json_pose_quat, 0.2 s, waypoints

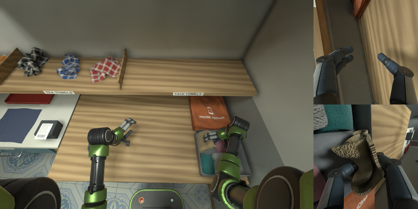R 452 -318 90, 0 72 -69, 1 69 72, 9, tips 0 -13 143, 12 13 147, -12 13 147. L 474 143 232, 71 -50 -49, -41 28 -87, 56, tips 0 37 145, 12 -36 146, -12 -36 146. Base. Head 0 54. Camera 105 -1 968, 58 0 -81, 0 -100 0
{"right": {"position": [0.452, -0.318, 0.090], "rotation": [0.001, -0.003, -0.920, -0.392], "gripper": 0.009, "thumb": [0.000, -0.013, 0.143], "index": [0.012, 0.013, 0.147], "middle": [-0.012, 0.013, 0.147]}, "left": {"position": [0.474, 0.143, 0.232], "rotation": [0.231, -0.402, 0.766, -0.446], "gripper": 0.056, "thumb": [0.000, 0.037, 0.145], "index": [0.012, -0.036, 0.146], "middle": [-0.012, -0.036, 0.146]}, "base": [0.000, 0.000, 0.000], "head": [-0.001, 0.951]}

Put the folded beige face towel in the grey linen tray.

{"right": {"position": [0.451, -0.334, 0.070], "rotation": [0.000, -0.008, -0.922, -0.388], "gripper": 0.000, "thumb": [0.000, 0.003, 0.136], "index": [0.012, -0.004, 0.139], "middle": [-0.012, -0.004, 0.139]}, "left": {"position": [0.474, 0.143, 0.231], "thumb": [0.000, 0.038, 0.145], "index": [0.012, -0.036, 0.147], "middle": [-0.012, -0.037, 0.146]}, "head": [0.000, 0.951]}
